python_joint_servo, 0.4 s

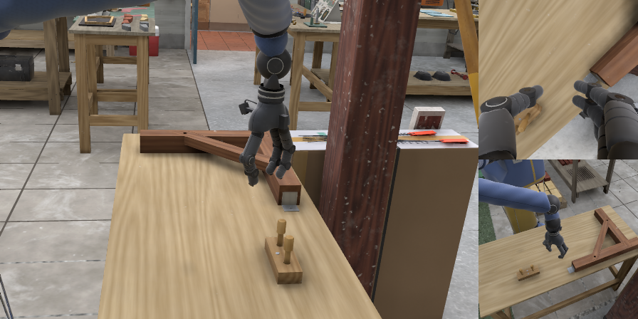R joints 111 38 -122 104 -67 11 135, 765 -237 130, 0 1 -100, 94 34 1, 55, tips 0 -39 176, 15 38 178, -15 38 177. Torso joints 695. Base. Camera 134 -1279 644, 44 82 -37, 89 -45 6
arm.servo_j([1.931, 0.657, -2.136, 1.824, -1.166, 0.186, 2.354])
arm.gripper.move(0.055)
arm.move_thumb(0.000, -0.039, 0.176)
arm.move_index(0.015, 0.038, 0.178)
arm.move_middle(-0.015, 0.038, 0.177)
torso.move(0.695)
base.move(0.000, 0.000, 0.000)

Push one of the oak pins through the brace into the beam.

arm.servo_j([1.982, 0.815, -2.194, 1.879, -1.188, 0.158, 2.271])
arm.move_thumb(0.000, -0.039, 0.177)
arm.move_middle(-0.015, 0.039, 0.177)
torso.move(0.693)
